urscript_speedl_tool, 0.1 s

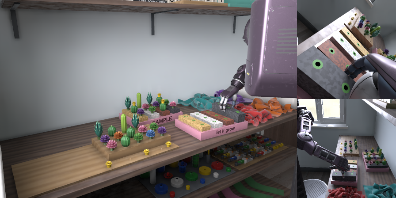R 389 368 1165, -5 100 6, -89 -2 -46, 43, tips 13 11 104, 19 66 105, 5 66 106, -8 36 47, -18 35 43. Base. Camera 1227, -1 26 97, 100 2 0

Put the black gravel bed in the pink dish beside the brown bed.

speedl(in_tool([-0.004, 0.001, 0.018, -0.04, 0.09, 0.00]), a=5)
rq_move(168)
set_thumb([0.000, 0.000, 0.000])
set_index([0.000, 0.000, 0.000])
set_middle([0.000, 0.000, 0.000])
set_ring([0.000, 0.000, 0.000])
set_little([0.000, 0.000, 0.000])
set_base([0.000, 0.000, 0.00])
